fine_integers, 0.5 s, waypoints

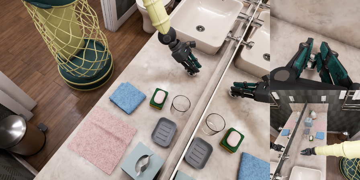R 1032 -68 48, 78 7 -62, 9 -100 0, 20. Camera 1074 -704 829, -26 40 -88, 84 55 0
103178,-6821,4807,-27915,-1192,-13483,2008

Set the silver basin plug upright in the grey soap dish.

103039,-7274,7053,-27907,-1205,-13476,6
